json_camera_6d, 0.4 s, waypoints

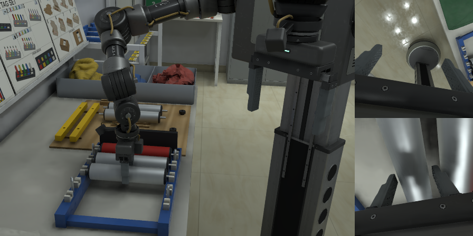R -150 168 1214, -3 92 39, 8 -39 92, 64. L 170 -6 639, -3 92 39, -68 -31 66, 110. Base. Camera 691, 3 -92 -39
{"right": {"position": [-0.150, 0.168, 1.214], "rotation": [-0.996, -0.062, 0.065, 0.084, -0.388, 0.918], "gripper": 0.064}, "left": {"position": [0.170, -0.006, 0.639], "rotation": [-0.730, 0.247, -0.637, -0.682, -0.307, 0.663], "gripper": 0.110}, "base": [0.000, 0.000, 0.000]}

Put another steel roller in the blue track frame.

{"right": {"position": [-0.151, 0.100, 1.201], "rotation": [-0.996, -0.063, 0.064, 0.083, -0.388, 0.918], "gripper": 0.064}, "left": {"position": [0.171, -0.007, 0.639], "rotation": [-0.730, 0.246, -0.637, -0.682, -0.307, 0.664], "gripper": 0.110}, "base": [0.000, 0.000, 0.000]}
